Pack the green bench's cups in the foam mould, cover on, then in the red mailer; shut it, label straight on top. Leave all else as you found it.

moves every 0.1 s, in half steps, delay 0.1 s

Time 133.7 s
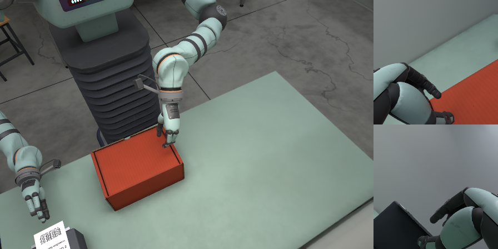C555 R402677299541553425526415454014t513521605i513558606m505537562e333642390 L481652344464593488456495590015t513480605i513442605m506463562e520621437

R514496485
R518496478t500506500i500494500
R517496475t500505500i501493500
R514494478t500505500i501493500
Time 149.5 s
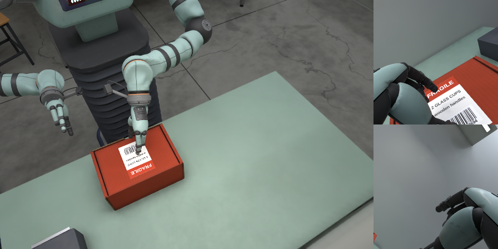C555 R415648349538550422522414455052t513496605i513583606m505537562e321629387 L463657348471592474456511589044t512498605i512422605m505463562e514631441

L567462570e563492561
L567462570e561484565
L564464568e559478566
L553470559
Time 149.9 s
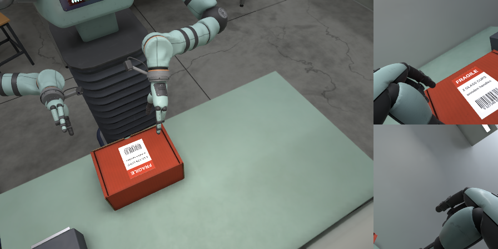C555 R416647349538550422522414455052t513496605i513583606m505537562e321629387 L478649363471592474456512589051t512504604i512417605m505463562e527628455

L540478545
L521486524
L506494510
hold
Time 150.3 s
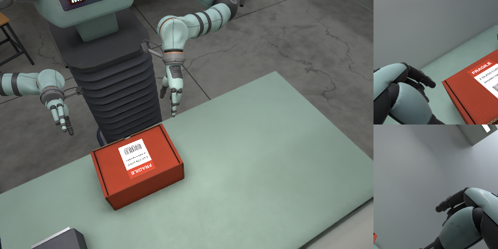C555 R416647350538550422523414455052t513496605i513583606m505537562e321629387 L485645371471592474456511589051t512504604i512417605m505463562e532626461

hold
hold
hold
hold
